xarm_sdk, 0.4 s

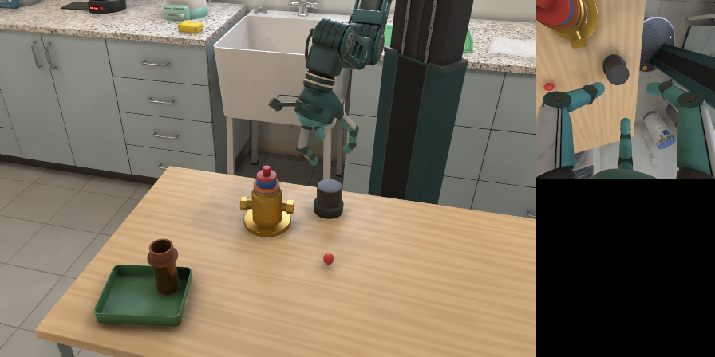R 465 230 1040, -30 -4 -95, -94 -12 30, 71, tips 0 -44 152, 38 22 152, -38 22 152. Base. Camera 1121 950 1603, -47 -68 -55, -82 58 -1
arm.set_servo_cartesian([464.9, 230.4, 1039.8, 162.3, -0.3, -82.6])
arm.set_gripper_position(408)
arm.move_thumb(0.0, -43.8, 152.3)
arm.move_index(37.9, 21.9, 152.2)
arm.move_middle(-37.8, 21.8, 151.9)
base.move(0.0, 0.0, 0.0)

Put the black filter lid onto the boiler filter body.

arm.set_servo_cartesian([468.0, 230.4, 1038.3, 162.1, -0.2, -82.6])
arm.set_gripper_position(413)
arm.move_thumb(0.0, -44.0, 152.4)
arm.move_index(38.0, 22.5, 152.2)
arm.move_middle(-37.8, 22.2, 151.9)
base.move(-15.3, 0.0, 0.0)
